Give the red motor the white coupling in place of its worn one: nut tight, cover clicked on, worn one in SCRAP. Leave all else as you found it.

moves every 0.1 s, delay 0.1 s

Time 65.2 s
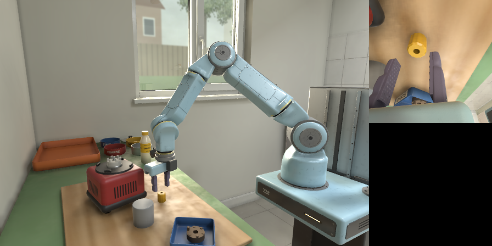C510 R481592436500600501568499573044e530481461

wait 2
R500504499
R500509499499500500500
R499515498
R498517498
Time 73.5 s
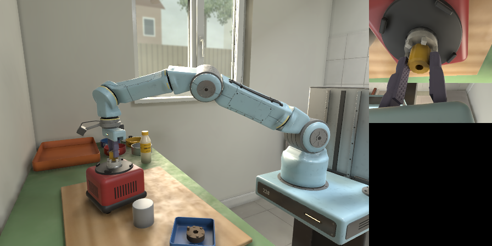C510 R434564440500600500437500577039e515502432

R500500500
R500500500500498500500
R497499500500487500500
R493498501500473500500
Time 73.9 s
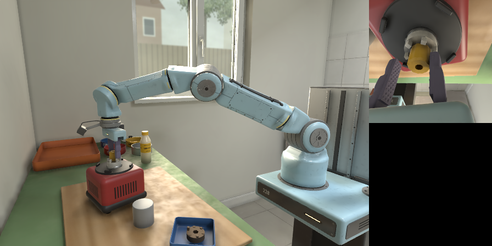C510 R434564440500600500431500572043e514502432

R493499498501460500500
R495500494501451500500
R498500491500446500500
R499500491500444500500
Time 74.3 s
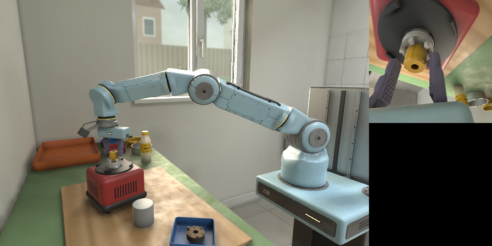C510 R432564438500600500401500510043e513505435

R501500491501445500500
R503500491501445500500
R505500492500445500500
R507500493500444500500
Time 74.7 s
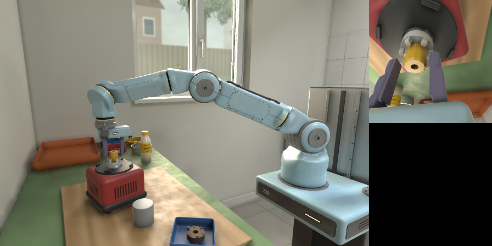C510 R433564434500600500426500433043e514503436

R508500495501445500500
R509500497501445500500
R510499499500445500500
R510500501500445500500
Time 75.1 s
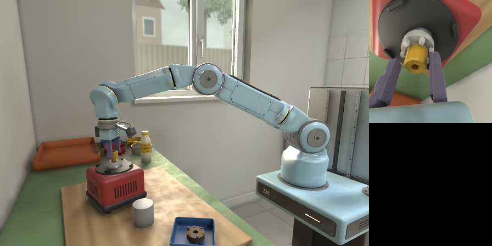C510 R437564432500600500499500400043e516497439

R509500503500444501500
R509500504500444500500
R508499506501446500500e504493518
R506500507501446500500
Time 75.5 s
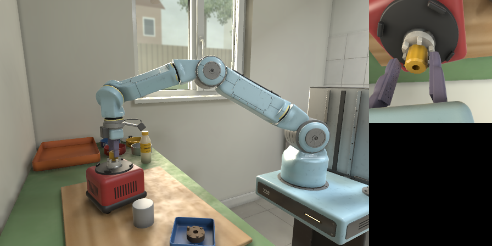C510 R440564434500600500573500432043e519493445

R504501509500447500500
R503501509500448500500
R501500509500449500500
R499500509500448500500
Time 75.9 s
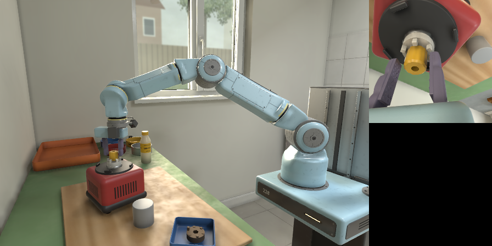C510 R442564437500600500600500505043e519493452

R497500508500453500500e497507515
R494501505500458500500e495510512
R494500502500470500460
R496500500500485500460
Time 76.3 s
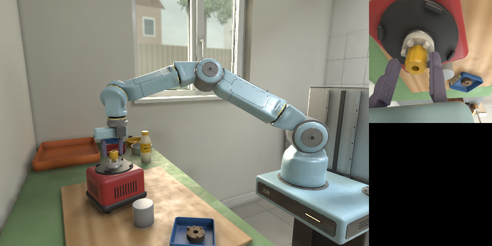C510 R440564439500600500579500561043e518496457

R499500500500496500460
R500500501500500500463
hold
hold
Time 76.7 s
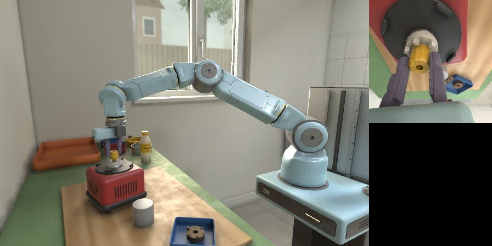C510 R439564439500600500576500565028e517497456

R501501500500507500500
R502501498500521500500
R502502497500535500500
R502502495500545500500e502494485
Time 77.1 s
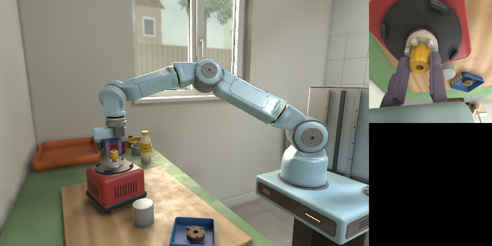C510 R440564438500600500591500541027e518496455

R501502495500550500500e502494483
R500502494500553501500
R498502494500554501500
R497502495500554501500
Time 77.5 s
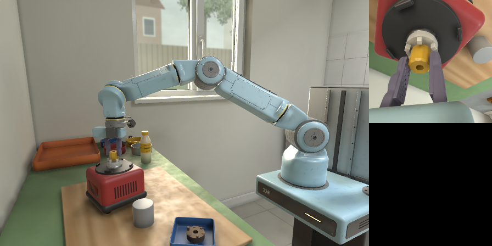C510 R440564436501600500594500466027e518494448

R495502495500553501500
R494502496500555501500
R493502497500556501500
R492502499500557501500
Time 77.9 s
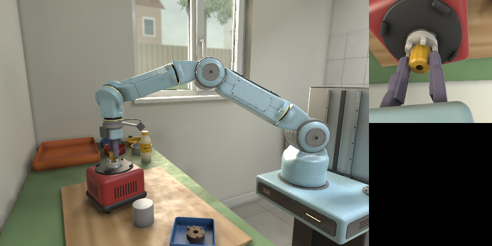C510 R439564434501600500550500413027e517495443

R492502500500556501500
R492501502500557501500
R492501503500557501500
R493501505500557501500
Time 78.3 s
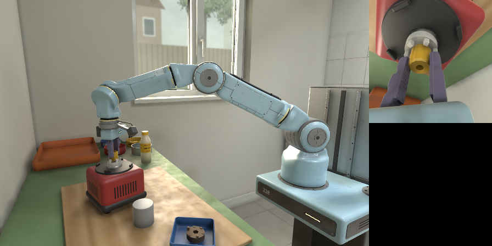C510 R436564433500600500469500405027e516498438

R494501506500557501500
R495501507500557500500
R496502508500556500500
R498502508500557500500
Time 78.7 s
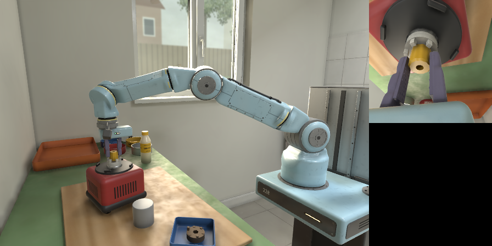C510 R433564436500600500405500469027e514502434

R500502509499557500500
R501502508499556500500
R503502508500555500500
R503502506500549500500
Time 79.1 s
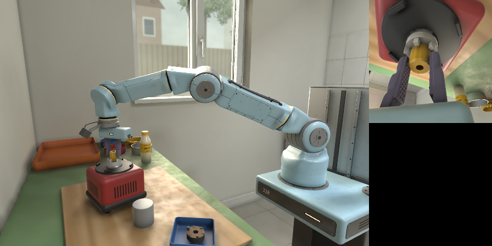C510 R433564439500600500412500548027e514503431

R504502504500539500500
R503502503500523500500
hold
hold
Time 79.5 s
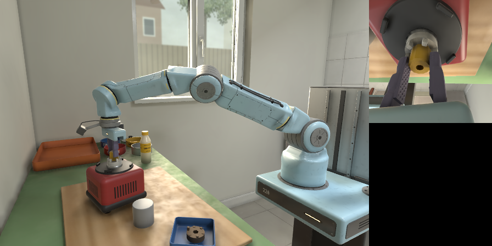C510 R434564440500600500436500577027e514502430

hold
R501502500500500500515
hold
hold
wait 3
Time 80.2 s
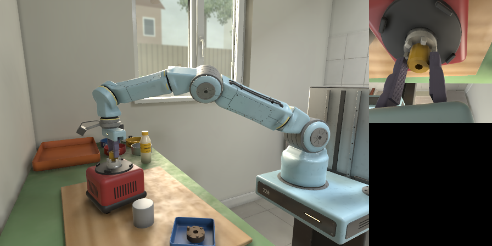C510 R434564440500600500436500576043e514502430

hold
hold
R498500499500493500500
R495499500500479500500
R493499499500464500500
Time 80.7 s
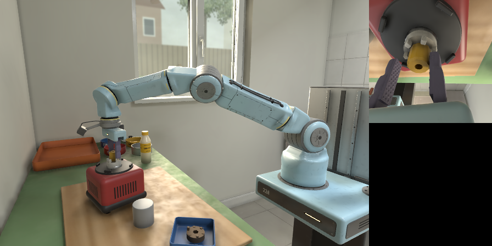C510 R434564440500600500429500571042e514503431

R494499496500453500500
R496500492500446500500
R499500490501445500500
R501500491501444501500
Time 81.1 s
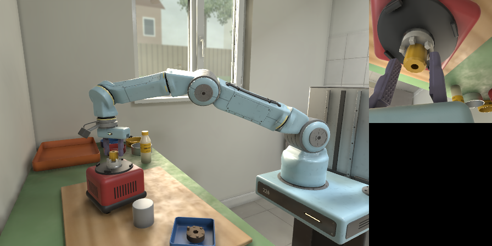C510 R431564438500600500401500517042e513505434

R503499491500445500500
R505500492500445500500
R506501493501445500500
R508500494501445500500
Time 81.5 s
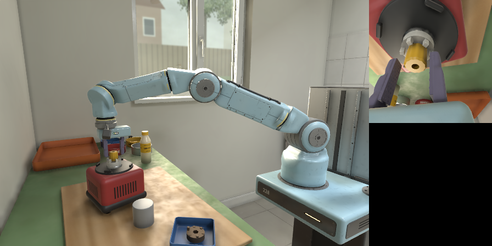C510 R433564434500600500429500430042e514502435

R509500496500445500500e506487510
R509500498500445500500e506487513
R509499501501445500500
R509500502501445500500
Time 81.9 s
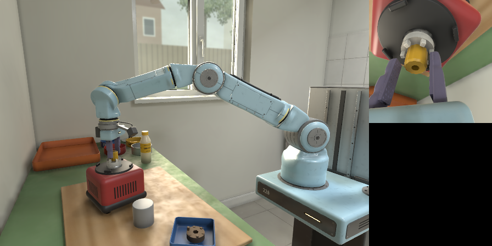C510 R437564432500600500505500400042e517496440

R509500504500445500500
R508500506500446500500
R507500507500447501500
R505501508500447500500
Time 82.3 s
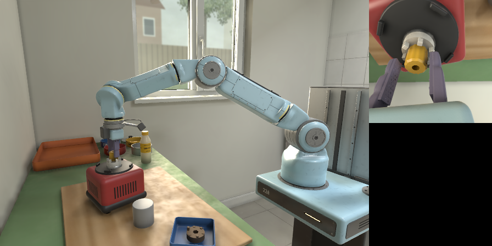C510 R440564434500600500576500436042e519492446

R503500509500448500500
R501500509500447500500
R500500509500448500500
R498500509500451500500
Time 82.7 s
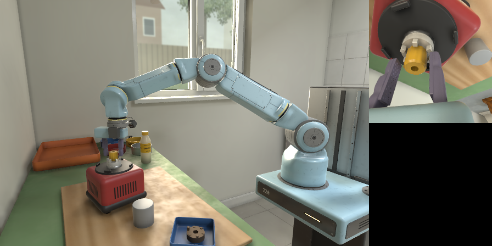C510 R442564438500600500600500510042e519492452

R495500506500457500500
R493500503500465501460
R495501500500481501460
R499500500500494500460
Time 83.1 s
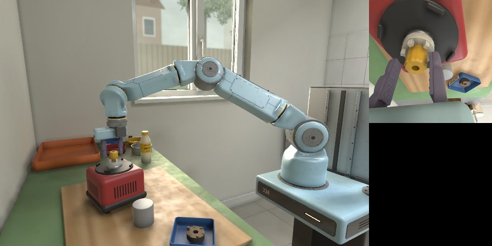C510 R439564440499600500578501563040e518495455

R500500500500500500464
hold
hold
R501501501500504500500
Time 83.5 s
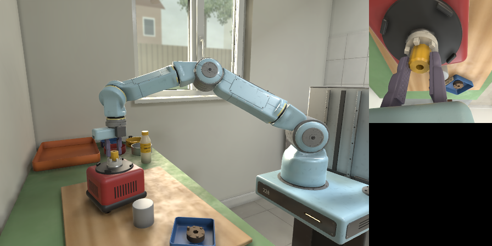C510 R439564439499600500577501564027e518495454

R502501499500516500500
R502502497500531499500
R502502496500542499500
R502502495500549500500
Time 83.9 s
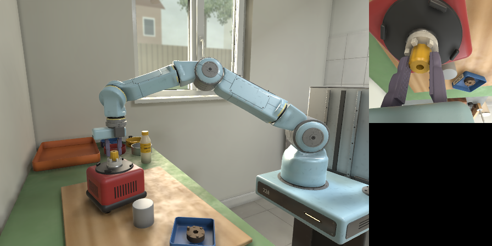C510 R440564438500600500593500538026e518495451

R501502495499552500500e501498492
R499502494499553500500e500500492
R498502494500554500500
R497502495499554501500
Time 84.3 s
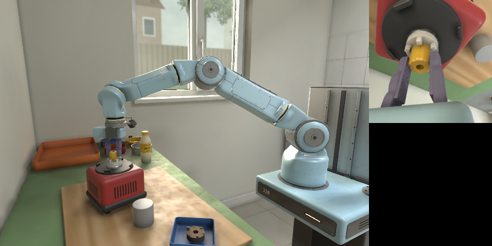C510 R440564436500600500596500473026e518494448

R495502496499555501500
R494502497500556501500
R493502498500557501500
R493502499500557501500
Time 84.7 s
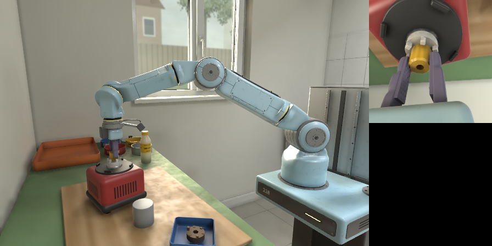C510 R438564434500600500547500411026e517495442

R493502501500557501500
R493502502499557500500
R493502504499557500500
R494502505500556500500
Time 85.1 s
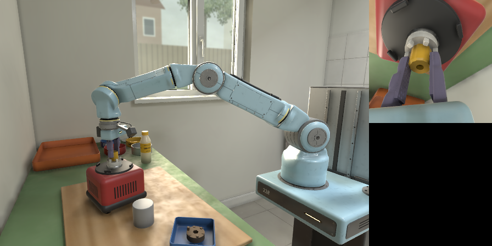C510 R435564434500600500456500410026e515500436

R495502506500557500500
R496502507499557501500
R498502508499557501500
R499502508499556500500
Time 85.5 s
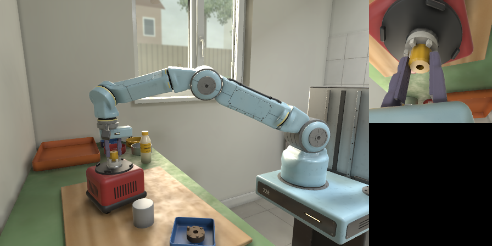C510 R433564436500600500404500472026e514502434

R500502507500557500500
R502502507500557500500
R503502506499551500500
R503502505499542500500
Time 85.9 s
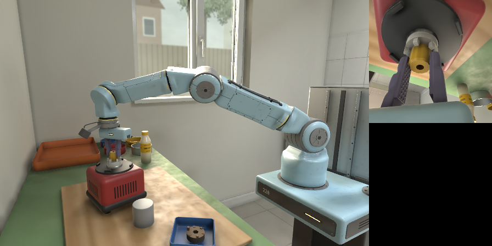C510 R434564439500600500415500552026e514503431

R502502503500527500500
R502502501500512501500
hold
hold
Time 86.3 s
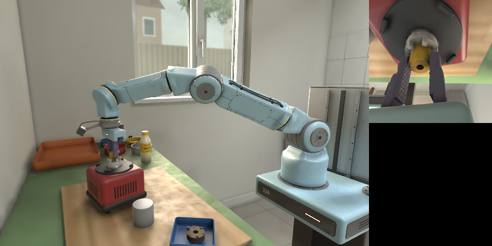C510 R434564440500600500435500576026e515502430

R500502500500501500516
hold
hold
hold
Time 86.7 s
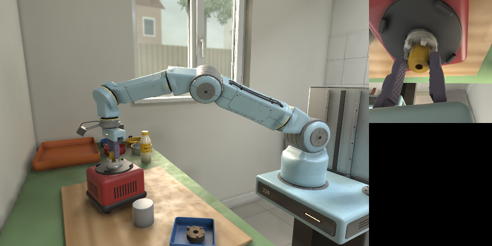C510 R434565440500600500436500577043e514503430

hold
R498500500500489500500
R494499500500475500500
R493499498500461500500
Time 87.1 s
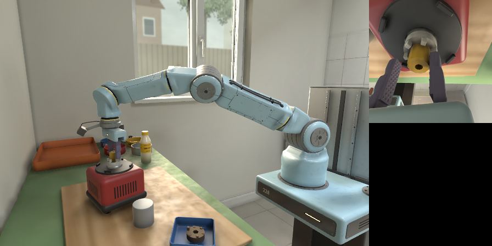C510 R434565440500600500431500572043e514503430

R495500494500451500500
R497499491500447500500
R499499490500445501500
R501500491501444501500
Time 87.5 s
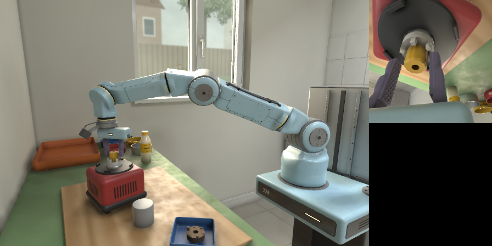C510 R432564438500600500401500513043e513505433

R503500492501444500500
R505501492501445500500
R507500493500445500500
R508499495500445500500
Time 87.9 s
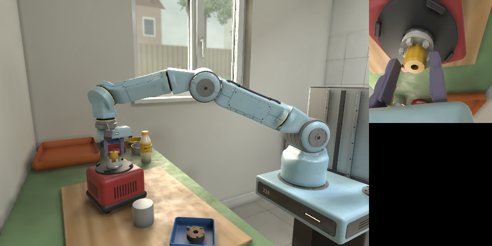C510 R433564434500600500432500427043e515501435

R508500497501445500500
R509500498501445500500e506488512
R510500500501446500500
R509500504500445500500
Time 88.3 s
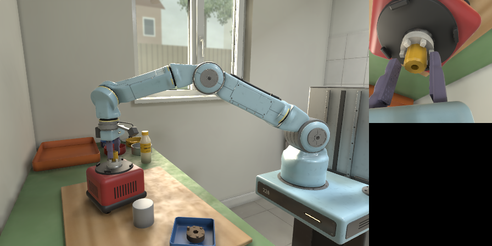C510 R437564432500600500508500400043e517496440

R509500505500445500500
R508500506500446500500
R506500507500446501500
R504501508500447500500
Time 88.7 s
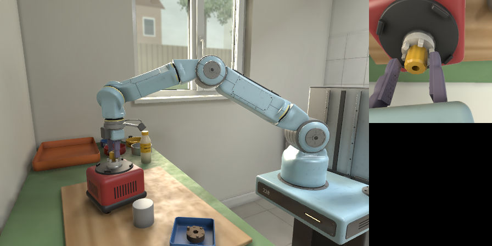C510 R441564434500600500579500438043e519492446

R503500509501447500500
R501500509500448500500
R500500509500449500500
R497500509500452500500
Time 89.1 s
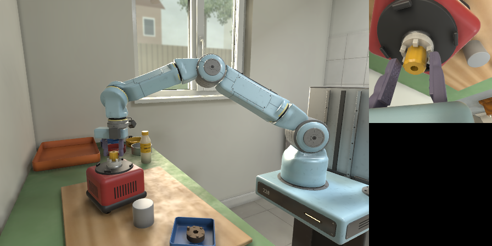C510 R442564437500600500600500503043e519492451

R495500505500458500500
R494500502500468500460
R496500500500484500460
R499501500500496500460
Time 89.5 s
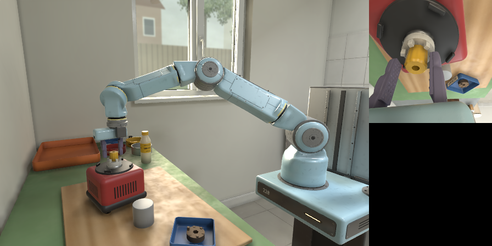C510 R440564440500600500577500563036e518495454

hold
hold
hold
R501501500500505500500
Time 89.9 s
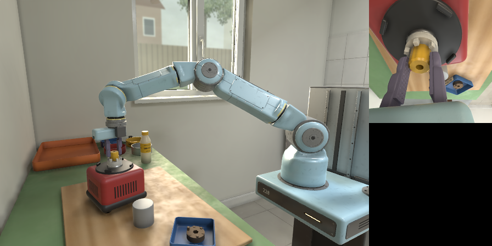C510 R439564439500600500577500564027e518495454

R502502498500518500500
R502502497500532500500
R502503495500543500500
R501503495500549500500
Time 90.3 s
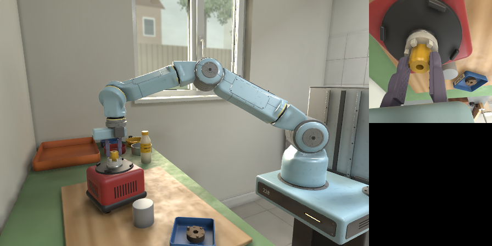C510 R440564438500600500593500536027e518495451

R500503494499553501500
R499503494499555501500
R498502495500554501500e500500491
R496502495500554501500
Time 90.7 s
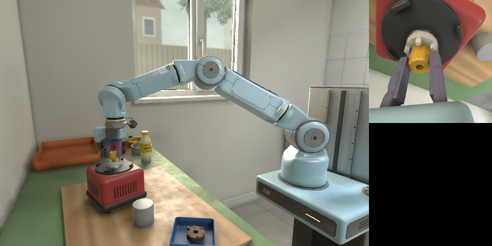C510 R440564436500600500592500460027e518494447

R495502496500554500500
R494502497500554500500
R493502498500554501500
R493502500500555500500
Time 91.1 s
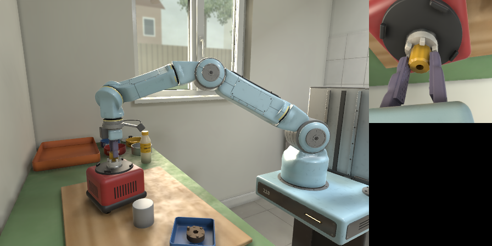C510 R438564434500600500536500407027e517496441

R493503501499554500500
R493504502500555500500
R494504503499556500500
R495505505499557500500
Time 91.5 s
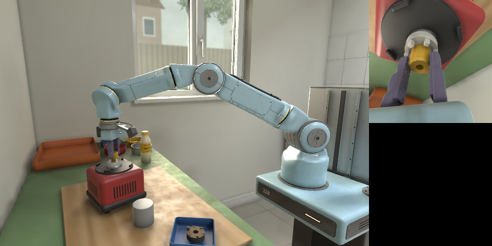C510 R436564434500600500469500405027e516499438

R495506506499557500500
R497506506499557499500
R498506507498557500500
R499506506498555500500
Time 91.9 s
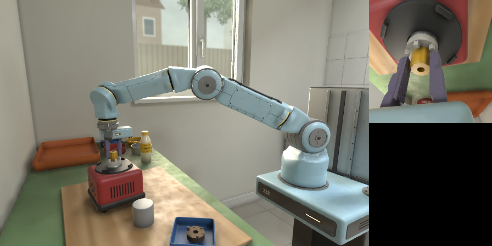C510 R433565436500600501406500466027e514502434

R500506505498552500500
R500506504499548500500
R500506503499539500500
R501506502499530500500
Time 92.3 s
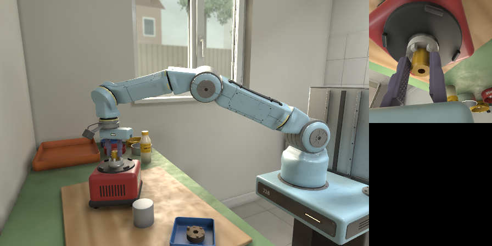C510 R433565439500600501406499533026e514503432

R502506502499527500500
R503506503499528500500
R503506502499527500500
R504506503499521499500
